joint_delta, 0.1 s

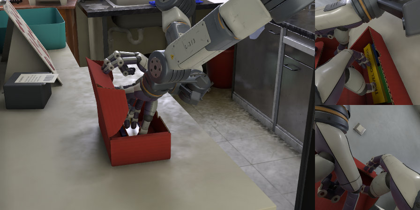R joints 47 12 -109 79 -61 -98 119, 560 2 927, 96 -2 -29, 29 -1 96, 41, tips 15 24 124, 25 78 125, 7 81 125, -10 40 64, -22 40 58. L joints 75 35 -120 92 66 -12 -13, 520 74 824, 27 0 -96, -14 99 -4, 46, tips 15 -16 124, 24 -77 126, 6 -78 125, -10 -40 66, -21 -39 59. Torso joints 788. Base. Camera 733 1047 1311, -24 -89 -39, -96 27 0

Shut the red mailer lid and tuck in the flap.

R486493518461485523517492t500500500i500494500m500489500r500500502l500500501 L496495487488515519491502t506501500i500500501r500499500l500500500 B500500500
